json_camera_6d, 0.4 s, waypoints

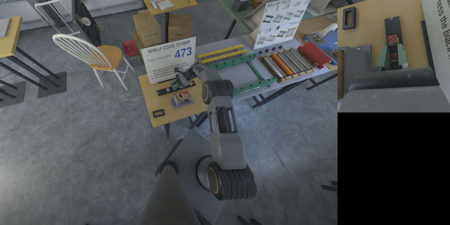R 36 -192 810, -76 46 45, -32 -88 36, 21. Base. Camera 1525, 0 -37 -93
{"arm": {"position": [0.036, -0.192, 0.810], "rotation": [-0.564, -0.132, -0.815, -0.319, -0.876, 0.362], "gripper": 0.021}, "base": [0.000, 0.000, 0.000]}

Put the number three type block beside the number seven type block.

{"arm": {"position": [0.037, -0.224, 0.730], "rotation": [-0.615, -0.283, -0.736, -0.079, -0.907, 0.414], "gripper": 0.012}, "base": [0.000, 0.000, 0.000]}
